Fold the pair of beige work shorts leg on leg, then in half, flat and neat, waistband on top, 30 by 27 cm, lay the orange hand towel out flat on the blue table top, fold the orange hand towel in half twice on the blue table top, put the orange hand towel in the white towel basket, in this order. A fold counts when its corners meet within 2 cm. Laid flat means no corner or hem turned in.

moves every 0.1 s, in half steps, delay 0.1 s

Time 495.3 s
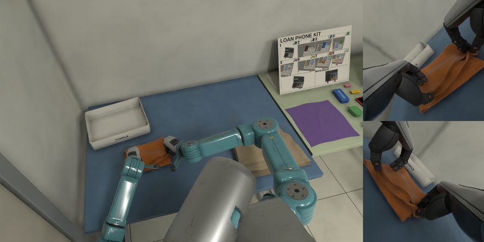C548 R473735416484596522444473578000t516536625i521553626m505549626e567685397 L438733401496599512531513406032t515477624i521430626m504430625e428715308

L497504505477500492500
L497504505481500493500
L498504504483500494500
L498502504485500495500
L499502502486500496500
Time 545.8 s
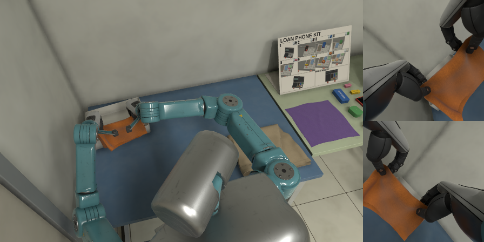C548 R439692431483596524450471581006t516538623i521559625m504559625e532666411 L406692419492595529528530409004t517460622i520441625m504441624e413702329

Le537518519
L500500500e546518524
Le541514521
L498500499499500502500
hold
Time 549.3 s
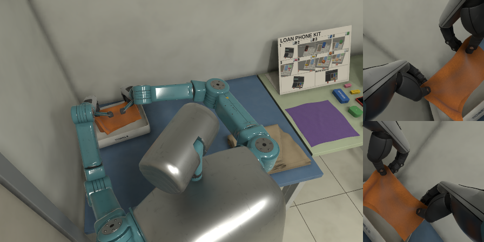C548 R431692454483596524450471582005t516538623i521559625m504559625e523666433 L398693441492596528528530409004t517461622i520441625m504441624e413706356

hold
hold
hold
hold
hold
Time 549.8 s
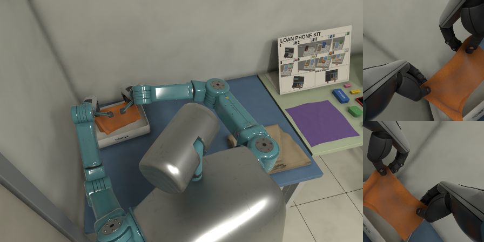C548 R431692454483596524450471582005t516538623i521559625m504559625e523666433 L398693441492596528528530409004t517461622i520441625m504441624e413706356

hold
hold
hold
hold
hold
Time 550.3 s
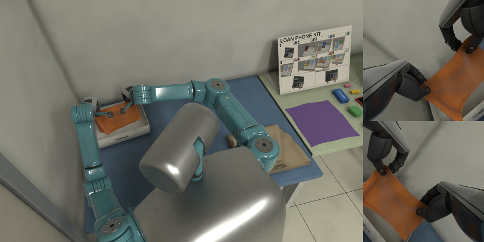C548 R431692454483596524450471582005t516538623i521559625m504559625e523666433 L398693441492596528528530409004t517461622i520441625m504441624e413706356

hold
hold
hold
hold
R500510500 L497510501
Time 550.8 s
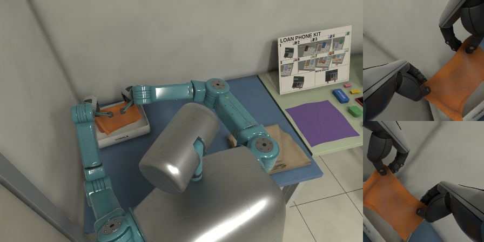C548 R431692454483596524450471582005t516538623i521559625m504559625e523666433 L398693441492596528528530409004t517461622i520441625m504441624e413706356

R499522502 L497522501e491510487
R499532502 L497532501e481512478
R499536502 L497536501500502500500e479512475
R501540503 L497540501e478512472
R501540503500502500500 L497540501e477510474
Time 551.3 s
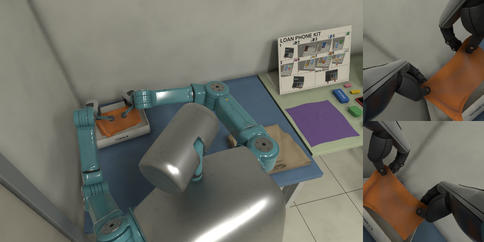C548 R430700454483596524450471582006t516538623i521559625m504559625e523670434 L397700442492596528527529408004t517461622i520441625m504441624e409709351

R499534502 L497536501501500498500e481508478
R499528502 L497528501e486506483
L497516501
R502506501
hold
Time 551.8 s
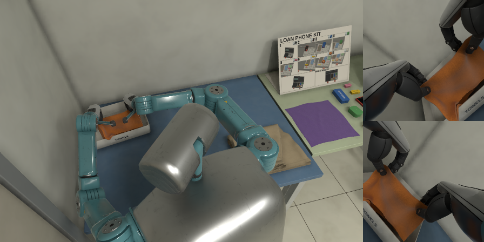C548 R430706454483596524451471582006t516538623i521559625m504559625e523673433 L397706442493596529527529408004t517461622i520441625m504441624e406710347

hold
hold
hold
hold
hold
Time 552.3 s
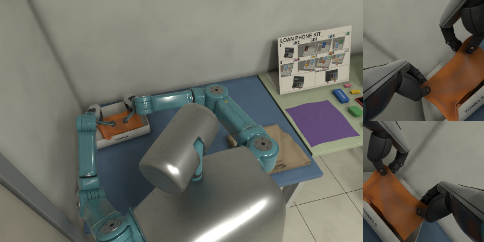C548 R430706454483596524451471582006t516538623i521559625m504559625e523673433 L397706442493596529527529408004t517461622i520441625m504441624e406710347

hold
hold
hold
hold
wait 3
Le513506506
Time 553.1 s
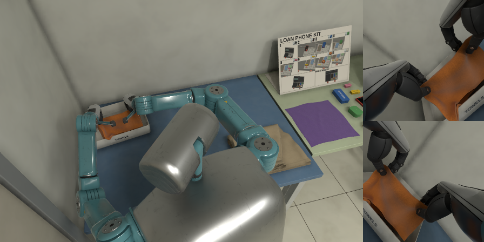C548 R430706454483596524451471582006t516538623i521559625m504559625e523673433 L397706442493596529527529408004t517461622i520441625m504441624e406710347

Le531514514
Le544518520
Le549516523
Le538510518
hold
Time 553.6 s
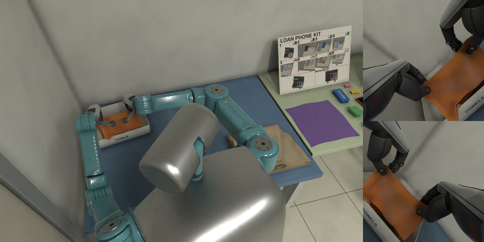C548 R430706454483596524451471582006t516538623i521559625m504559625e523673433 L397706442493596529527529408004t517461622i520441625m504441624e416714352

hold
hold
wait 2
R500502500 L500500500
R499510506 L497508505
R497518512 L493518510e489500495
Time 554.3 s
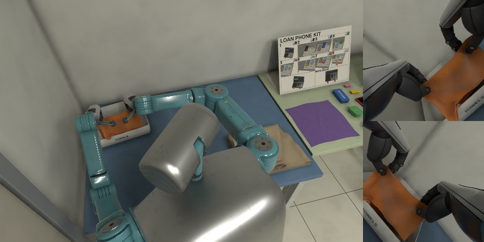C548 R430707454483596524451471582005t516538623i521559625m504559625e523673433 L397707442493596529527529408004t517461622i520441625m504441624e417714352

R494524517 L491526516e480496491
R492526523 L488526521499500502500e474492490
R491526529503500499500 L487524527e476484495
R489524534 L487524534502500501500e478482499
R487522538 L483522536e479478502
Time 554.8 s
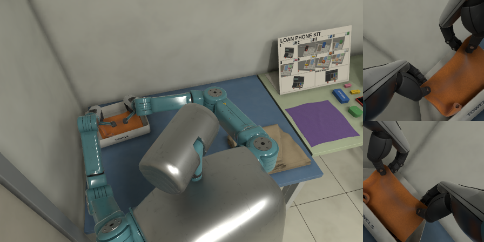C548 R428712459484596524450471582006t516538623i521559625m504559625e522676433 L395712447492596528527529408004t517461622i520441625m504441624e413712351

R486522540502500501500 L483522536504500500500e482476505
R489524539504500502500 L486522535e484476506
R491522533 L488522530e486478507
R493520525 L488520525502500501500e490482507
R494516522 L491516520e493486506
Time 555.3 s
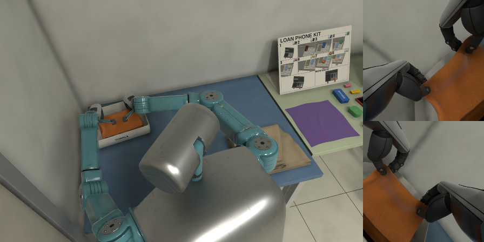C548 R425719469483595526450469581005t516538623i521559625m504559625e518679431 L391719457492595530527531409004t517460622i520441625m504441624e408705353

R499510513 L495510511
hold
hold
hold
hold
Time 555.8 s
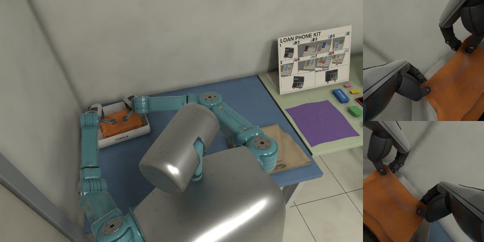C548 R424720471483595526450469581005t516538623i521559625m504559625e518680430 L391721459492595530527531409004t517460622i520441625m504441624e408704353

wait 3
R499504506 L497504503
R497508512502502501500 L494508508502500501500
R496512514 L492512512
R495514515 L492514514
R496516518 L492516516
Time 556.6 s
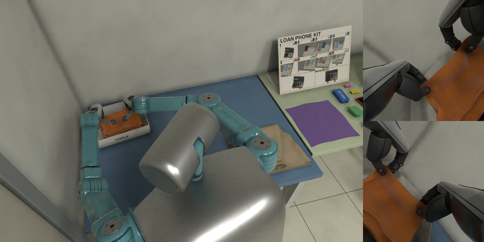C548 R423722473483595526451468581005t516538623i521559625m504559625e516681429 L390723461492595531526532409004t517460622i520441625m504441624e409704355

R495518520502500501500 L492518518502500501500
R494520522m500493497 L492518518
R494522522 L489518519
R493522521502500501500 L489520519502498501500
R493522521504500500500 L489522519504498502500
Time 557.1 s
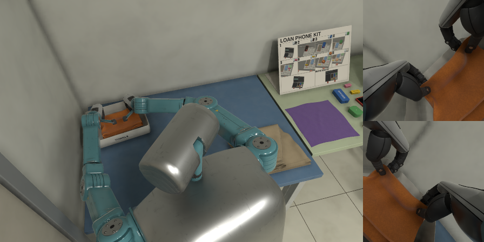C548 R421727478482595527451468581005t516538623i521559625m504559625e513683426 L388727466492595531526532409004t517460622i520441625m504441624e412700359

R495520520 L492520518
R496520518 L492520516
R497520516502500501500 L493520515502500501500t501483493
R497520512504500502500 L492518512504500502500
R498518510 L494518508
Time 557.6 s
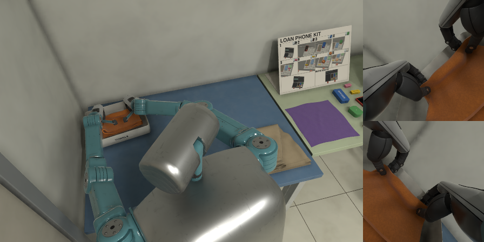C548 R420732482482594529451466580005t516538623i521559625m504559625e508686423 L387733470491594533526534410004t517460622i520441625m504441624e415696363

R498514508 L494514504
R500508504 L495508502
hold
R501504503
hold
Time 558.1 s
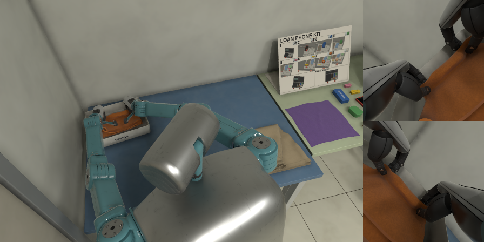C548 R419735483481594530451465580005t516538623i521559625m504559625e507686422 L386735471491594534526535410004t517460622i520440625m504441625e416695364

hold
R500500500498500499500t501516494i499488495m500495497 L501502498t501487495i500513496m501504498
R499496497t500501499i500500499m500504500 L503498497498500499500t499501500i501501499m500495500
R499496497496500498500t500484501i500513500m500514500 L502498496496500498500t499517502i501487500m500485501
R499496497496500498500t499478501i500517500m500517500 L501498498496500498500t498523502i500483500m500483501
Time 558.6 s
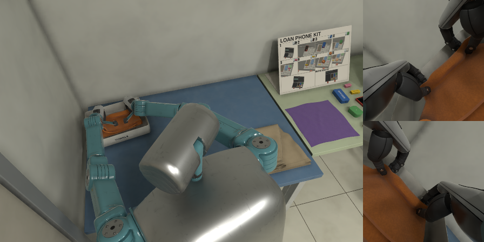C548 R419734483482594529451466580007t516538623i521560625m504561625e507686422 L387734471491594534526535410006t517461623i521440625m504440625e416696363

R500498496496500498500t499477501i500516500m500514500 L503498499496500498500t498524501i500484500m500487500
R498498495496500498500t499482500i500508500m500506500 L503500497496500498500t499519500i500492500m500494500
R499500497496500498500t500487500i500502500 L502502496496500498500t499515500i500498500
R499500497496500498500i500499500 L499502497496500498500i500501500
R499500497496500498500 L499502497496500498500
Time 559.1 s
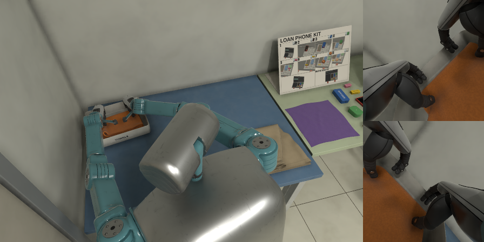C548 R419733482483595526451469581050t516513624i521578625m504578625e506685421 L387733470492595530526531409049t515486624i521422625m504422626e416694364

R499500497496500498500 L501502498496500498500
Rt499498501 L502502496496500498500t499504500
R501500498496500498500t499500501 L502502496496500498500t499502500
R502500496t499502501 L501504498496500500500t499501500
R499500497496500500500t499502500 L501502498496500498500t499499500
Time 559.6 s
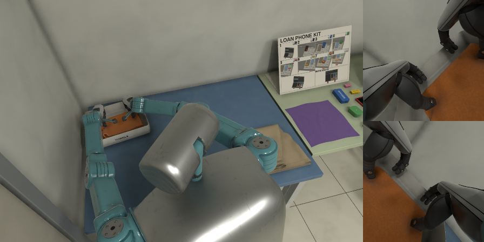C548 R419733481485596522450473582051t516512624i521577625m504578625e506684421 L387733469493596527527528408051t515489624i521423625m504422626e416693365

Rt499502500 L501500498496500498500
R498500499498500499500t499502500 Lt500499501
R501496498 L500496500t500499501
R501490498t500502500 L500492500t500498501
R500480500502500501500t500502500 L501482498502500501500t500498500
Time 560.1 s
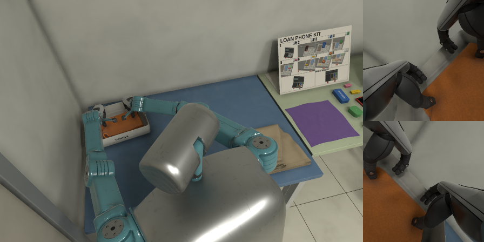C548 R419733481485597521450475583048t514515625i521577625m504578625e506684421 L388733469494597525527526407049t515486625i521423625m504422626e416692365

R501472498504500502500 L501470498504500502500
R502462496505500503500e517480516 L502460496505500503500t500498500
R503454495505500503500 L503456495505500503500t500499500
R503452495505500503500 L503454495505500503500
R503456495t501500500 L503456495506500501500
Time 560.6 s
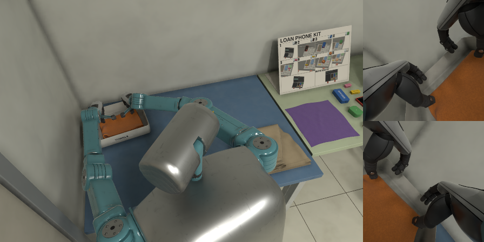C548 R420723480483596524451471582046t515516625i521577625m504578625e510679425 L388724468492596528527529408046t515484625i521423625m504422626e413694362

R502464496504500502500 L502462496
R502472496 L502472496502500501500
R501484498 L501484498
L500496500
hold
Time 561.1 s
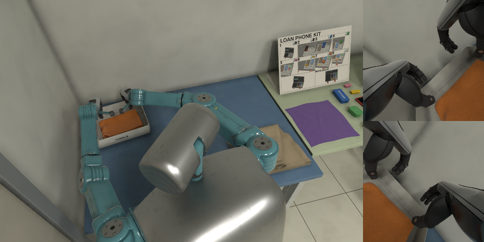C548 R420716479483595527451468581046t515516625i521577625m504578625e511677427 L388716467491595531526532409046t515484625i521423625m504422626e411694361

hold
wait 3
R499502497 L501500498
hold
hold
hold
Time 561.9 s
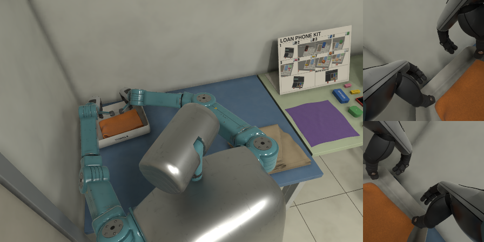C548 R420716479483595526451468581046t515516625i521577625m504578625e511677427 L388716467492595531526532409046t515484625i521423625m504422626e411695361

R509496495499500497500
R520494489497498497500
R528490487495498496500
R533488485494498495500
R535486481492498494500
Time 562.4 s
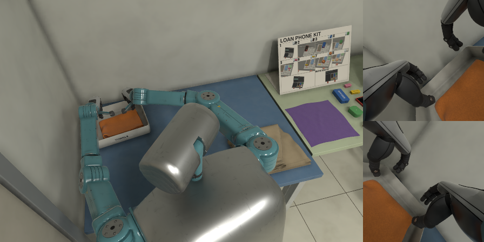C548 R425714476485596524449472581046t515516625i521577625m504578625e517676430 L388716467492595531526532409046t515484625i521423625m504422626e411695361

R539486478490496493500e538484522
R539486478490496493500e537482519
R540486479492498494500
R538486480492498494500
R535488481492498494500
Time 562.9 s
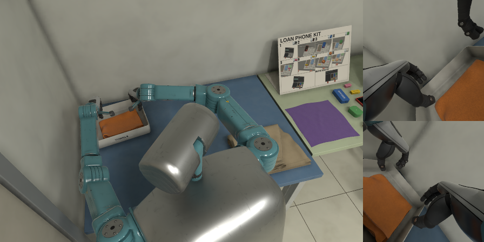C548 R434711470489598517446480582046t515516625i521577625m504578625e525674434 L388716467492595531526532409046t515484625i521423625m504422626e411695361

R527490484492498494500
R522492486494498495500
R514496493
hold
R500500500
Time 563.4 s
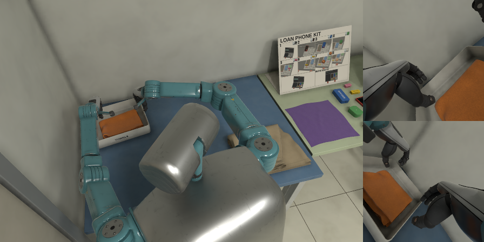C548 R440709467492599512444486582046t515516625i521577625m504578625e531672436 L388716467492595531526532409046t515484625i521423625m504422626e411695361

hold
hold
R504498502t500494500i500506500m500506500 L504496502t500505500i500495500m500495500
R510496502t500488500i500511500m500511500 L507492503t500511500i500489500m500489500
R515494505t500484500i500516500m500516500 L509490504t500516500i500485500m500485500
R517492506t500483499i500515500m500517500 L512488503498500499500t500518500i500484500m500483500
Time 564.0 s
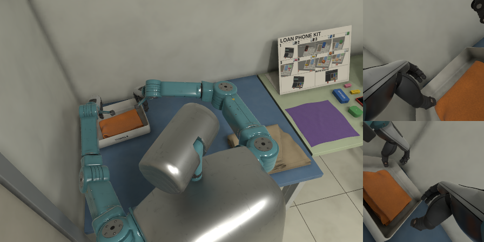C548 R442708467492599512444486582068t515506625i521588625m504589625e533672437 L389715468492595531526532409067t515494625i521412626m504412626e411694361

R519490507t500483498i500514500m500517500 L512486503t500517498i500484499m500483499
R522490506t500488498i500509500m500512500 L513484506497500501500t500512498i500488499m500487500
R523490506t500493499i500507499 L513484506497500501500m500493500
R523490506 L514484504496500498500
R522488506 L512484503i500499500
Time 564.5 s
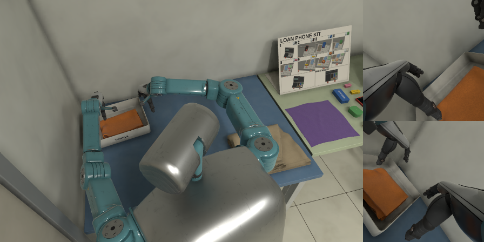C548 R447706469492599512444486582096t515488623i521604625m504606625e537671438 L393712469492595529527530408096t515512623i521396625m504394626e413692363

R520490505 L513484506497500501500
R519490507 L513486506497500501500
R519492507 L513486506
R517492506 L510488502498498499500
R512494503e514490502 L506492501
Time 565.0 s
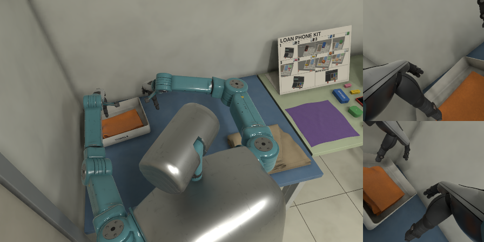C548 R452704470492599512444486582096t515488623i521606624m504606625e542670439 L396708470492596527527528408096t515512623i521394624m504394626e414689365

R506496501 L504496502
hold
hold
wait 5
B497501500
B489502500
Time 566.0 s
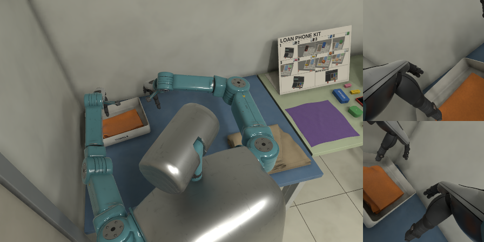C548 R454703470493599512444486582096t515488623i521606624m504606625e544669439 L396707470492596526527528408096t515512623i521394624m504394626e415688366

B477504500
B465507500
B454509500
R501498498 B446510500
B441511500
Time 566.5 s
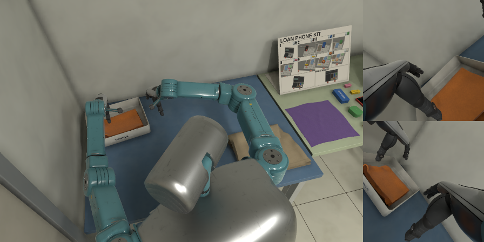C548 R460703454493599511444486582096t515488623i521606624m504606625e551669419 L402707453492596526527527408096t515512623i521394624m504394626e422688346

B439512500
B439512500
B441511500
B447510500
B456508500
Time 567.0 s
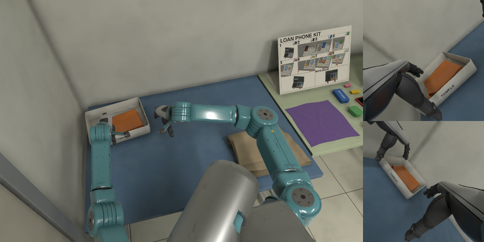C548 R472703422492599512444486582096t515488623i521606624m504606625e563669388 L414707421492596526527528408096t515512623i521394624m504394626e434688315

B466507500
B477504500
B490502500
hold
hold
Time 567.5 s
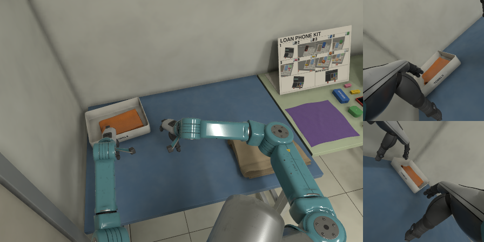C548 R477703409492599512444486582096t515488623i521606624m504606625e567669378 L419706408492596527527528408096t515512623i521394624m504394626e438688305

hold
hold
hold
hold
hold
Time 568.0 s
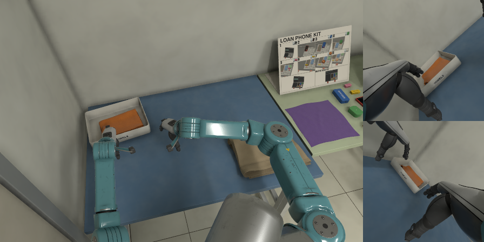C548 R476703410492599512444486582096t515488623i521606624m504606625e567669378 L419707409492596526527528408096t515512623i521394624m504394626e437688305

hold
hold
hold
hold
hold
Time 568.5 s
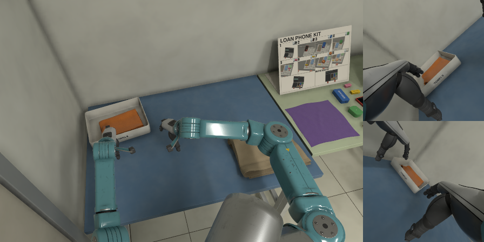C548 R476703410493599512444486582096t515488623i521606624m504606625e567669378 L419707409492596526527528408096t515512623i521394624m504394626e437688305

hold
hold
hold
hold
hold
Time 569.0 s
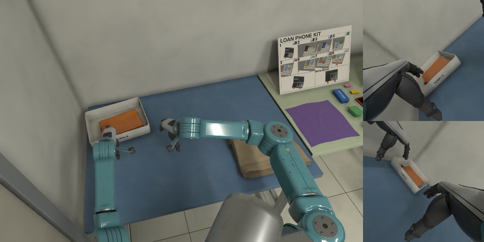C548 R476703410493599512444486582096t515488623i521606624m504606625e567669378 L419707409492596526527528408096t515512623i521394624m504394626e437688305

done
